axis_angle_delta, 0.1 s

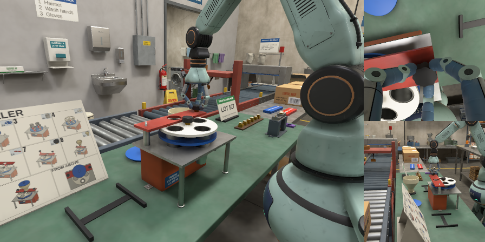R 399 -209 238, 0 0 -100, -84 -54 0, 29, tips 0 -21 145, 22 4 145, -16 18 145. Base. Camera 101 548 426, 41 -86 -30, -90 -44 2

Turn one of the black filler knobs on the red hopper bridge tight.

position: -0.1 0.1 0.0; rotation: 0.05 0.03 1.00 5.3; gripper: 1.4; thumb: 0.0 1.8 -0.9; index: -3.4 0.3 -1.6; middle: 1.6 -3.0 -1.7
base: 0.0 0.0 0.0
